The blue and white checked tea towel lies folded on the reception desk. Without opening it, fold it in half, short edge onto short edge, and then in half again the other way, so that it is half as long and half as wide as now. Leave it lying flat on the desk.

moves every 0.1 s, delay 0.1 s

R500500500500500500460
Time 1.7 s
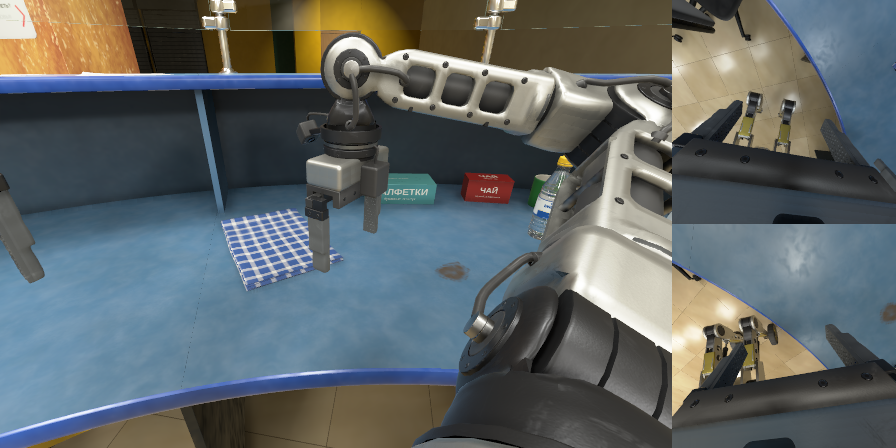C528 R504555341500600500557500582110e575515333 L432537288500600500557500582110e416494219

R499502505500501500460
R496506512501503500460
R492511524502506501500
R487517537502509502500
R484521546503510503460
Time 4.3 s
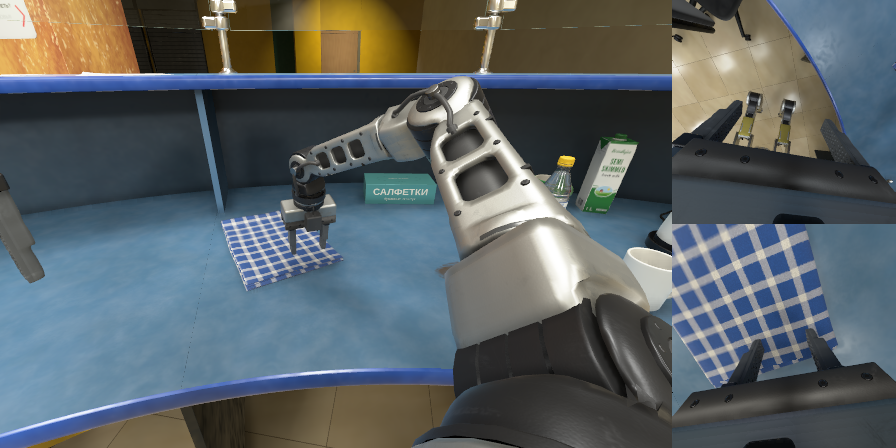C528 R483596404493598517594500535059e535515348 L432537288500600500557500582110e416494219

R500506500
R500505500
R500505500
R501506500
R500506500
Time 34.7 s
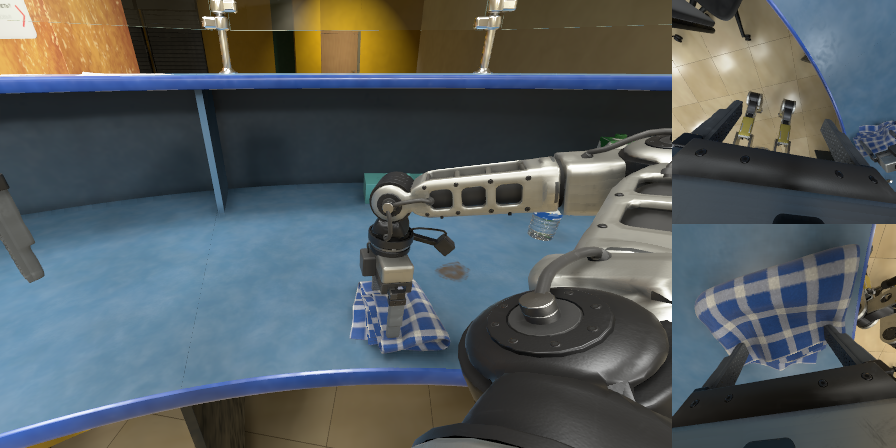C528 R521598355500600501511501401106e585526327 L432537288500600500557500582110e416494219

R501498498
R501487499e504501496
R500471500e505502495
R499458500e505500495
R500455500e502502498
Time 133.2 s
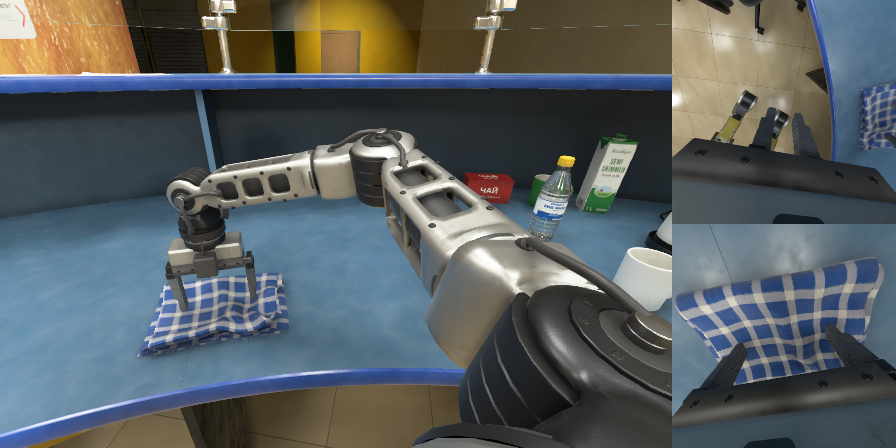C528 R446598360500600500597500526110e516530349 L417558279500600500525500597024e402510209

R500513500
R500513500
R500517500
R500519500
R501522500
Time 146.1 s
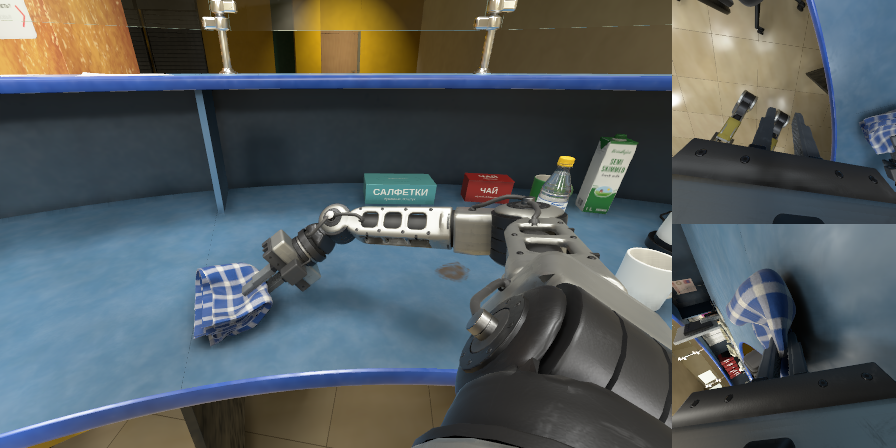C528 R459596364423560479558580516011e564551342 L417558279500600500525500597024e402510209

R504504501501500495500
hold
hold
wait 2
R505499501500500500529
R510495502
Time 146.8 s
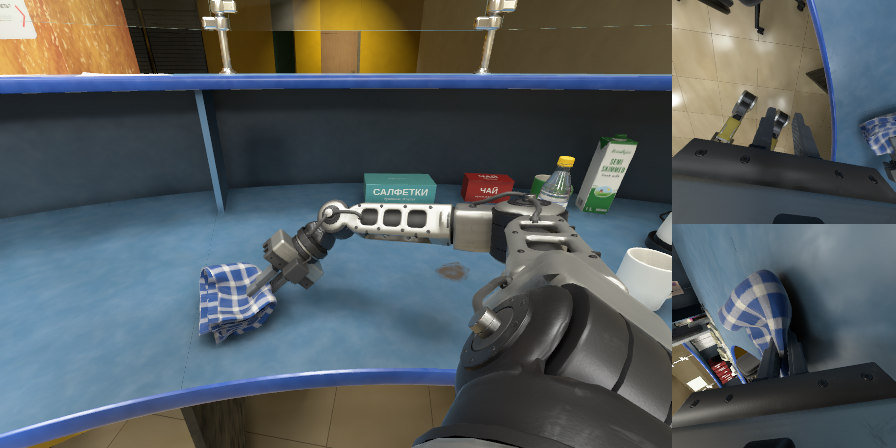C528 R460597364426564480562577517011e564550343 L417558279500600500525500597024e402510209

R518490504500500499500
R526488507500500498500
R527484508499503496500
R522482507498507494500
R512483505495515490500
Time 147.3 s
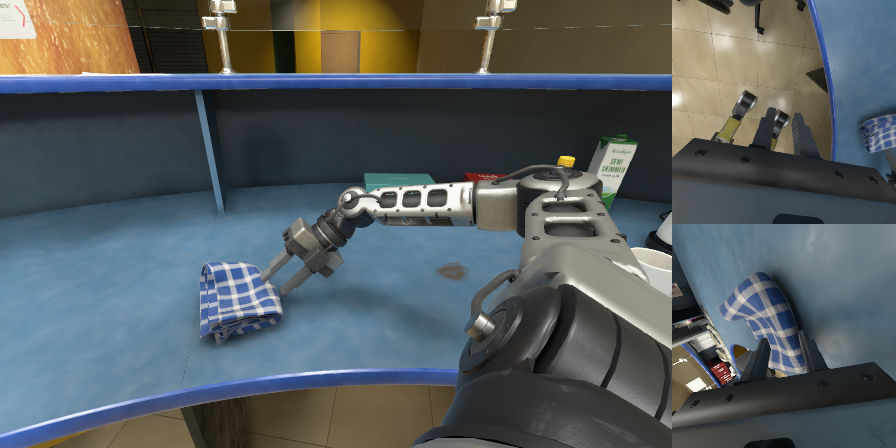C528 R471591367428567482565575516040e570537340 L417558279500600500525500597024e402510209

R503485504492524487500
R496485501491527485500
R493485500491526485500
R492488501492527486500
R491491501492528486500
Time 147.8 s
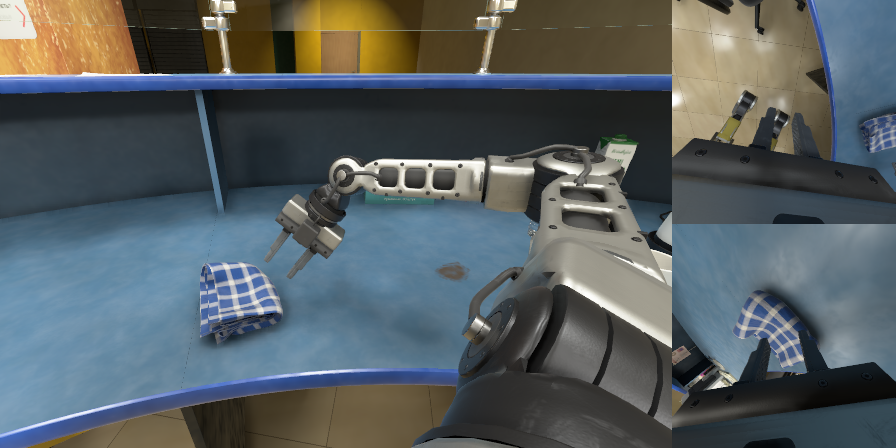C528 R472582368442582498580556477040e570536340 L417558279500600500525500597024e402510209

R488494500492528486500
R485498497491528485500
R484501495491529484500
R482503494491530483500
R481503492491529484500e448495508
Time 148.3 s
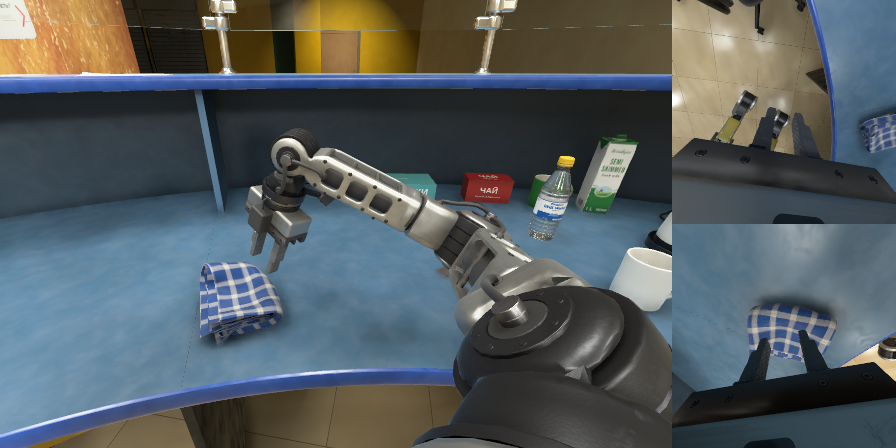C528 R465580367469595508566527430040e546558347 L417558279500600500525500597024e402510209

R481503491491528485500e457485506
R485501494493524487500e465482504
R489501496495517491500e476485502
R494501497497510495500e487490501
hold
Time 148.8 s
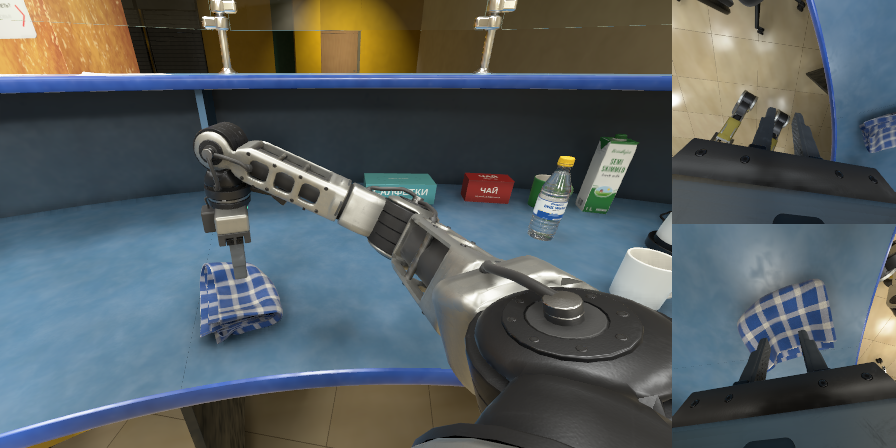C528 R456581364498600501530502405040e523552349 L417558279500600500525500597024e402510209

R499500500
hold
R500500500
R498503497500500500540
R493509493500500500540e498498500
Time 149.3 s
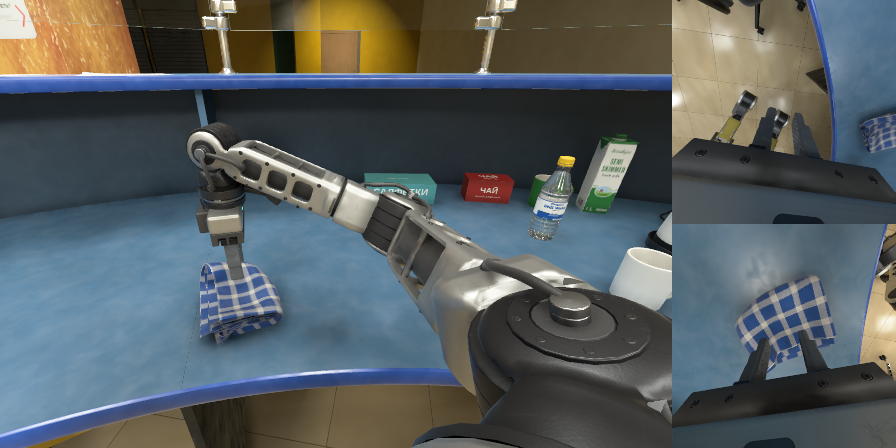C528 R455581363500600500527500404040e522551349 L417558279500600500525500597024e402510209

R490516491500500500540e498495501
R491521494500500500531e500498500
R494525497e500504499
R496526498e501506499
R499525499e502508499
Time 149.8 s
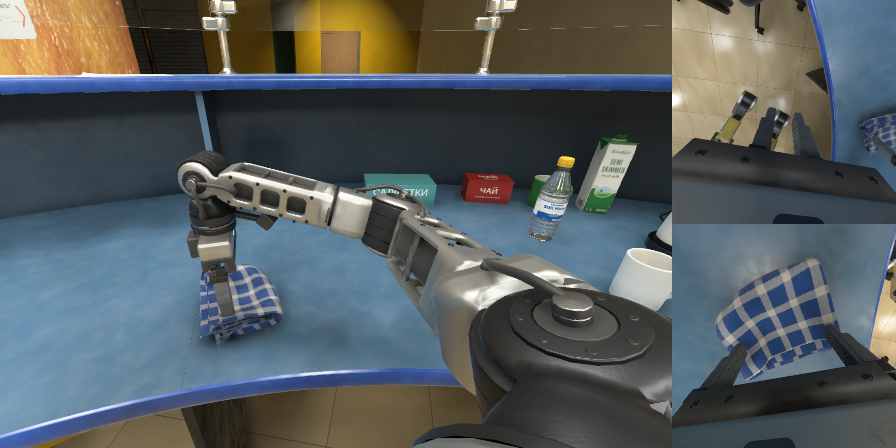C528 R451593360500600500527500404110e521551349 L417558279500600500525500597024e402510209

R500520501
R500517502
R500516502
R501514502
R501514503
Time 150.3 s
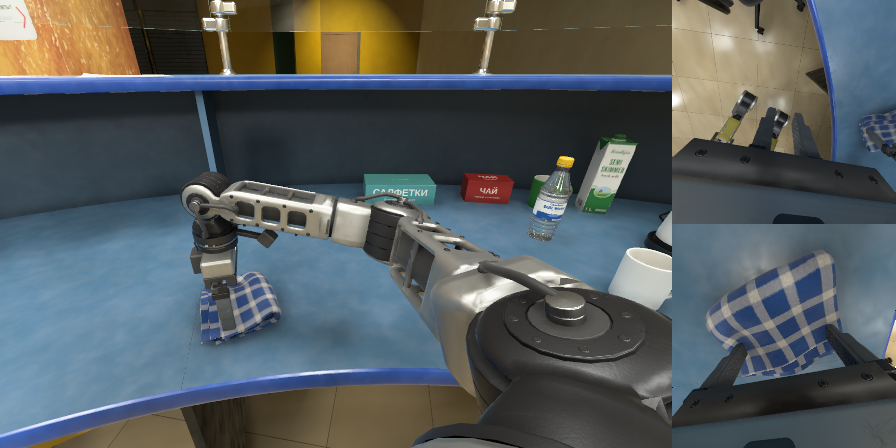C528 R450599361499600501527501404110e521553349 L417558280500600500525500597024e402510210

R501514503
R501514504
R501513504
hold
R501510503
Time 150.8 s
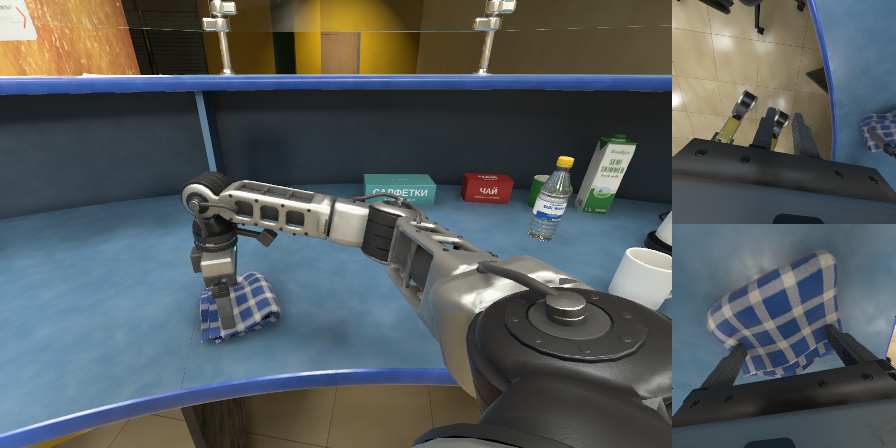C528 R450599361500600500527500404110e521553349 L417558280500600500525500597024e402510210

R501505503
R502496503
R502483502
R504472501
R507465502
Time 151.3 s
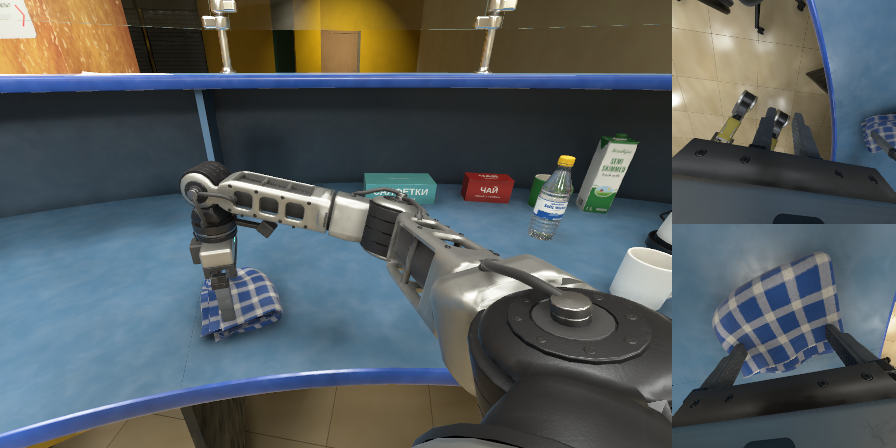C528 R451591362500600500527500404109e521550349 L417558279500600500525500597024e402510209

R510465503
R512467503e510481503
R511473503e510478503
R508482502e507483502
R505490501e504490501
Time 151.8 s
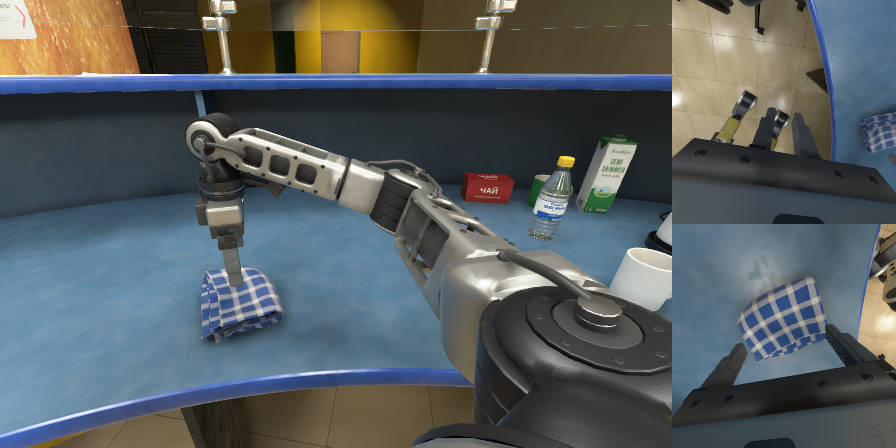C528 R456576363500600501527501404109e524543351 L417558279500600500525500597024e402510209

Re502498500
hold
hold
hold
R504496499
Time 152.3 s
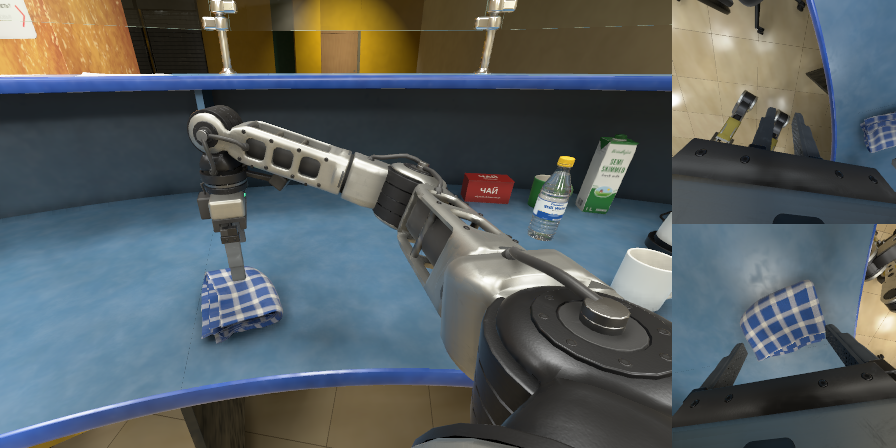C528 R457575363500600500527500404109e525541351 L417558279500600500525500597024e402510209

R511492498e511493501
R520486496e521488501
R527481495e526490499
R532477494e529488498
R533477493e529489497
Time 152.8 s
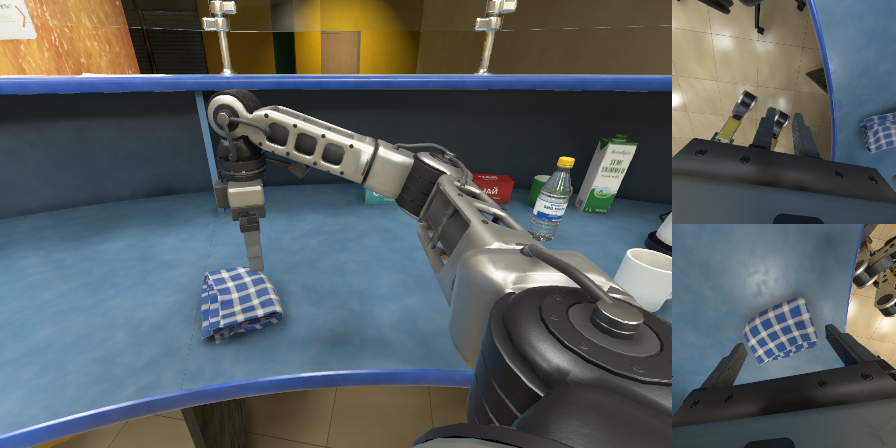C528 R467568361500600501527501404109e533537351 L417559279500600500525500597024e402510209

R530479493e526491496
R525482495e518496497
R517487497e511499498
R510493498e509498498
R505497499e504499499
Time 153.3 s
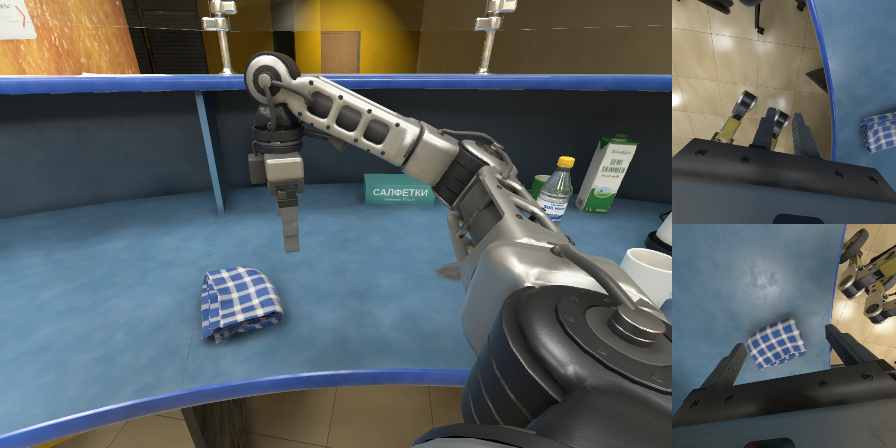C528 R481558359500600501527501404109e545533350 L417558279500600500525500597024e402510209

hold
hold
hold
hold
R500500500
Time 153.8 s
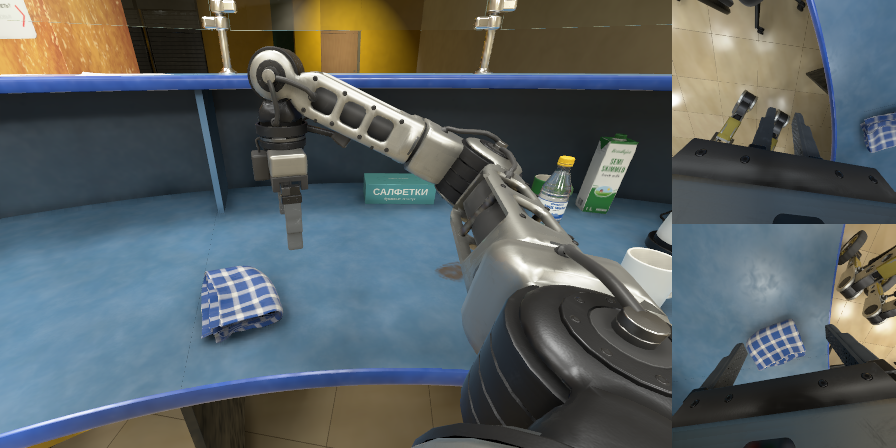C528 R481557359500600500527500404109e546533349 L417558279500600500525500597024e402510209

hold
hold
hold
hold
hold
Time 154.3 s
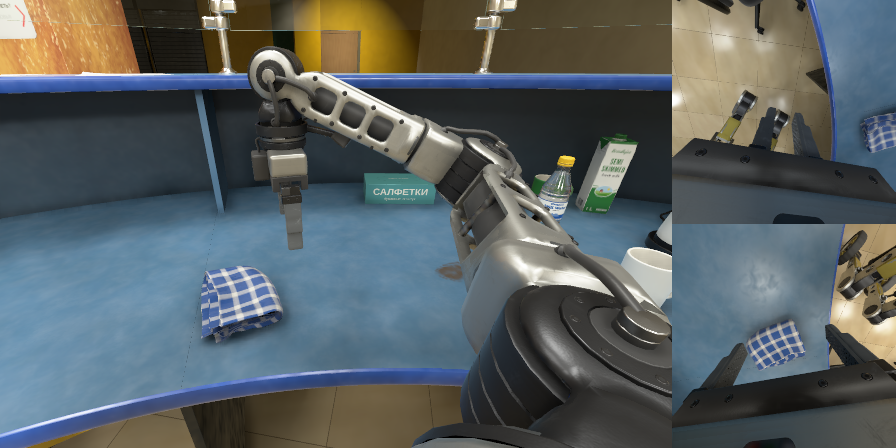C528 R481557359500600500527500404109e546533349 L417558279500600500525500597024e402510209

done
